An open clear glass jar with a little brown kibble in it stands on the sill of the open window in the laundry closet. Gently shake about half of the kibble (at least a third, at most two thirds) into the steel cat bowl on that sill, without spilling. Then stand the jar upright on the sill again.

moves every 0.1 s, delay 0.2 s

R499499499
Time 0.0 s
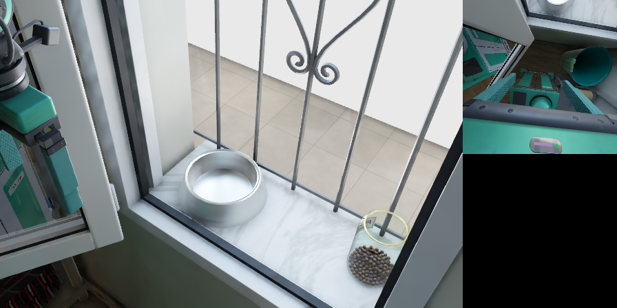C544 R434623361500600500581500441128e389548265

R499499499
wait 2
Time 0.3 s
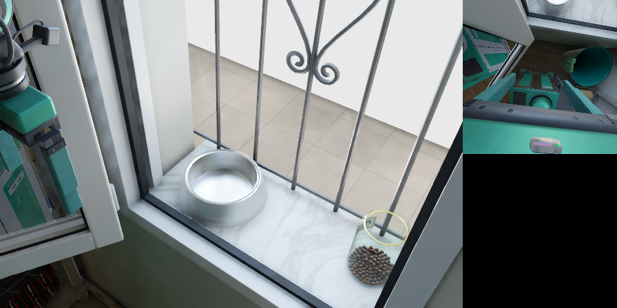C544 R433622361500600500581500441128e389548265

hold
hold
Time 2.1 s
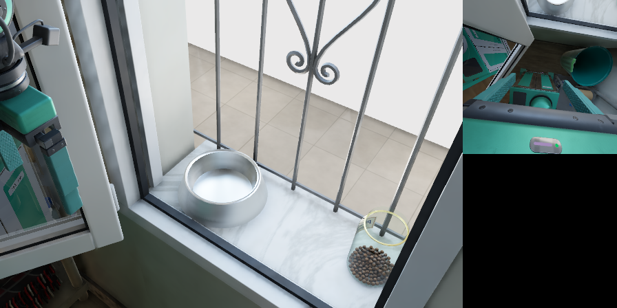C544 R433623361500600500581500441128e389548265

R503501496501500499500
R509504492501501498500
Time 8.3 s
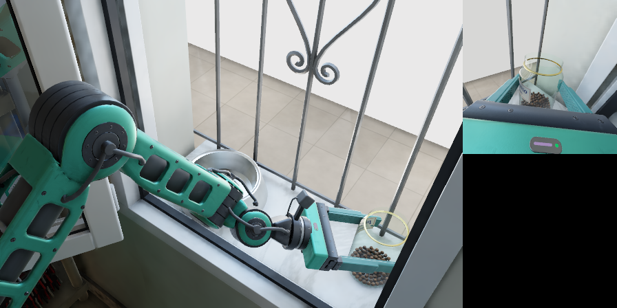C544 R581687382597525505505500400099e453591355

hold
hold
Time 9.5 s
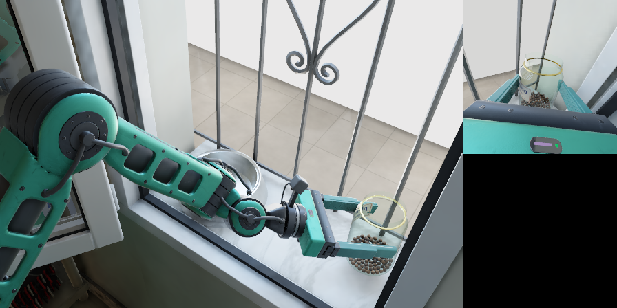C544 R577677385597522509510493401099e448585353

R475489519487488493500
R473490520488488493500
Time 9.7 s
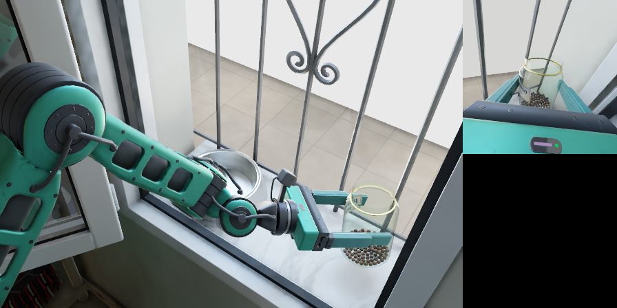C544 R573673389597519516519484403099e445582352

R472493521487488493500
R472494521487488493500
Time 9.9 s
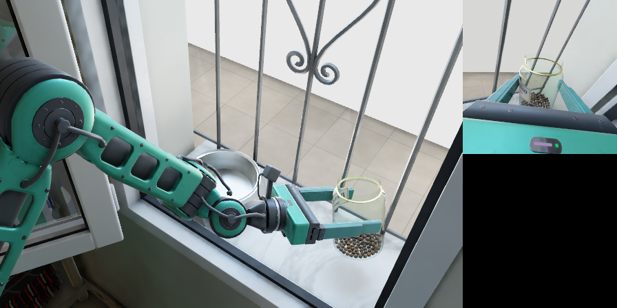C544 R567671393596515523526473407099e442581353

R471495522487488492500
R471496521487488492500
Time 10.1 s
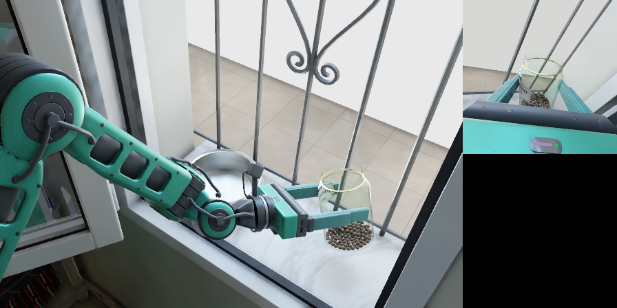C544 R561670398595513530533463413099e439580353

R472497521488488493500
R471498521487488493500
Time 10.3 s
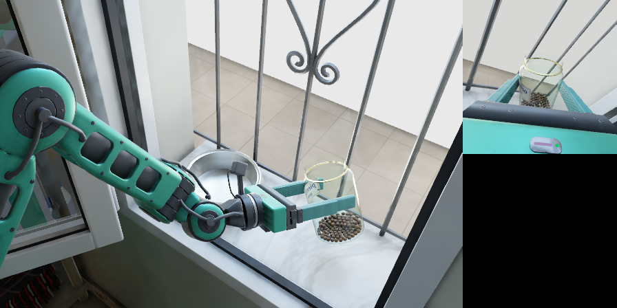C544 R555670403592511537538453421099e436579354

R472499520487488493500
R473500520487488493500
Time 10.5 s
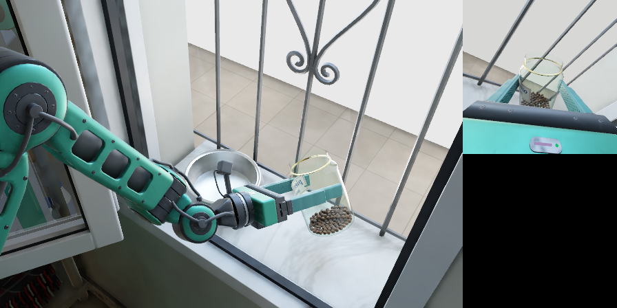C544 R549669407589510545542444429099e433578354

R475499518487488493500
R475500517487487493500
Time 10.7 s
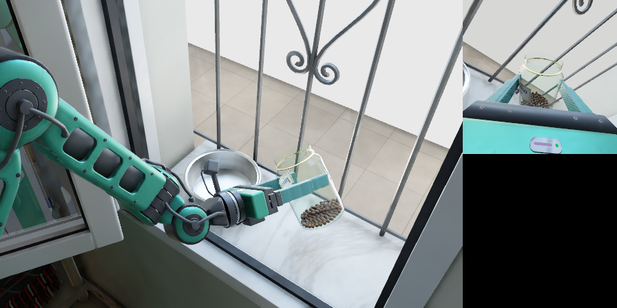C544 R543670411585510551545434439099e431577354

R477501516487487493500
R479501515487488493500
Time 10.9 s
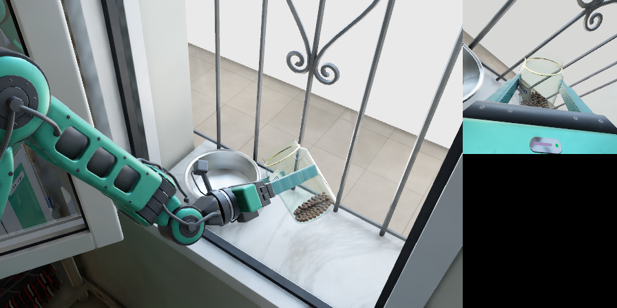C544 R539670415582511556546428447099e429575353

R480501514487488493500
R481501512487487493500
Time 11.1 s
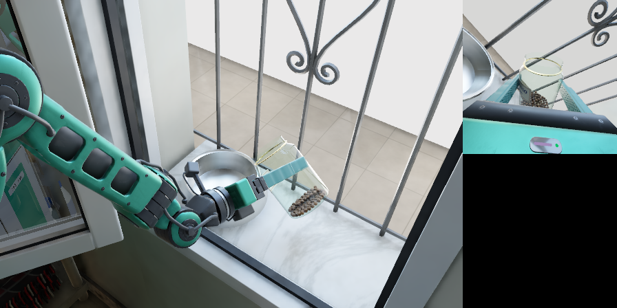C544 R533671419576513564546420462099e428573351

R484501510487487494500
R486500509487487494500
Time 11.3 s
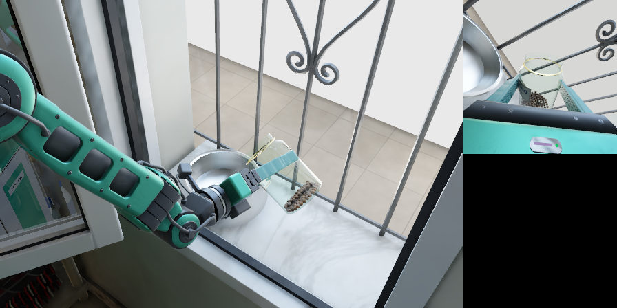C544 R528672422571516569544414474099e428571349

R488500508487487493500
R489500506487487492500
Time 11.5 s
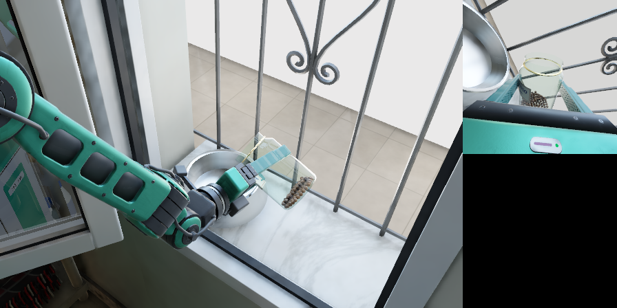C544 R525672424565520574542410487099e428570347

R491501504487488493500
R492501503487488493500
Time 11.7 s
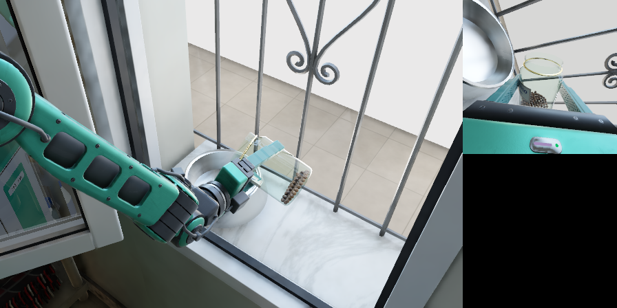C544 R522673426559524577538407500099e430569345

R494500501488490491500
R495499501490492489500
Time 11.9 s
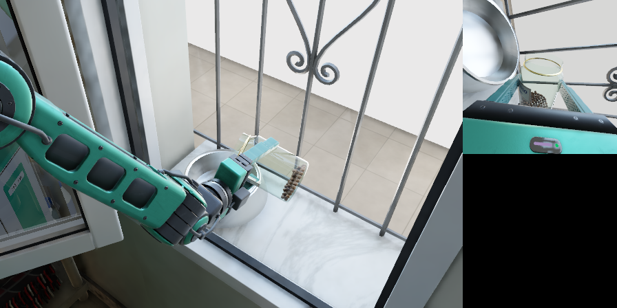C544 R521673427555527579534406509099e431569343

R495498501492496487500
R495497500494499486500
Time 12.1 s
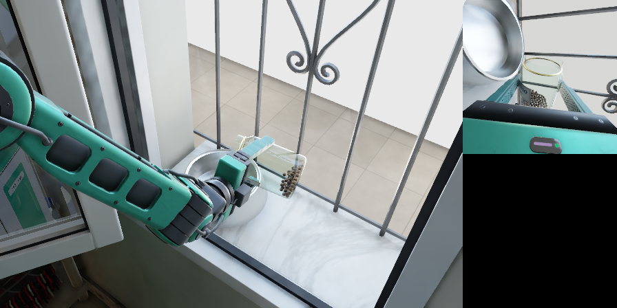C544 R519674428550532581524406522099e431568342

R495497500495500485500
R496497499496500486500
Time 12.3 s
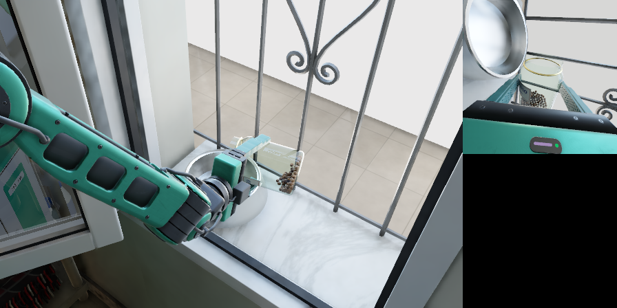C544 R518674428551531580514405528099e430568343

R495497500496500488500
R496497500497500490500
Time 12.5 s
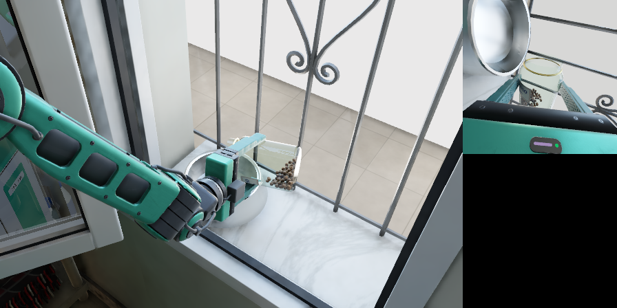C544 R518673428553529579506405531099e428568344

R497497499498501493500
R498498499499500496500
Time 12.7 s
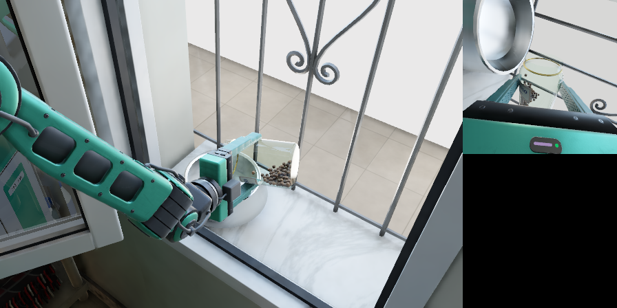C544 R517673429556527579498406533099e426569346

R498497499500500497500
R499498499500500499500
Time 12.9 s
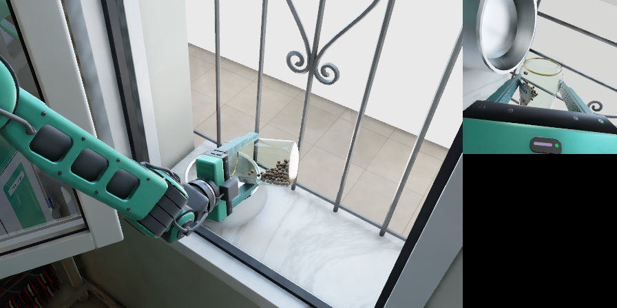C544 R516673429557525578492407535099e425569347

R499498499
hold
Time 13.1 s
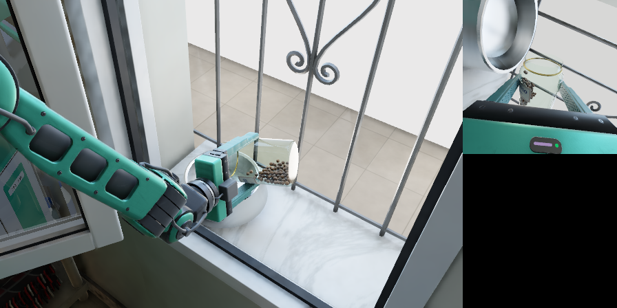C544 R516673429558524578491407535099e424569347

R500498499500500499500
R499498499
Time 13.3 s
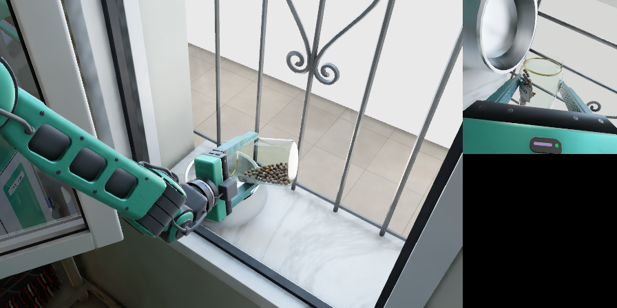C544 R516673429558524578491407535099e424569347

hold
hold
